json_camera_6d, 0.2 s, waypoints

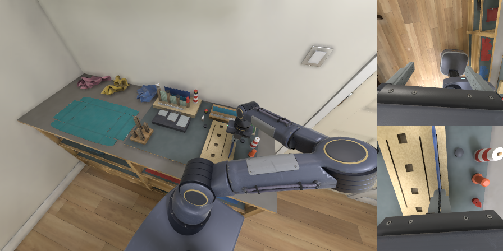R 240 74 748, 2 58 81, 93 28 -22, 2. L -587 190 167, 0 62 78, 54 -66 52, 110. Base. Head -57 51. Camera 747, 0 -62 -78
{"right": {"position": [0.240, 0.074, 0.748], "rotation": [0.355, -0.762, 0.542, 0.935, 0.280, -0.219], "gripper": 0.002}, "left": {"position": [-0.587, 0.190, 0.167], "rotation": [-0.840, -0.425, 0.338, 0.543, -0.658, 0.522], "gripper": 0.110}, "base": [0.000, 0.000, 0.000], "head": [-0.997, 0.899]}

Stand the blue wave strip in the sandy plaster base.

{"right": {"position": [0.241, 0.076, 0.752], "rotation": [0.347, -0.770, 0.535, 0.938, 0.270, -0.219], "gripper": 0.000}, "left": {"position": [-0.587, 0.190, 0.167], "rotation": [-0.840, -0.425, 0.338, 0.543, -0.658, 0.522], "gripper": 0.110}, "base": [0.000, 0.000, 0.000], "head": [-0.996, 0.899]}
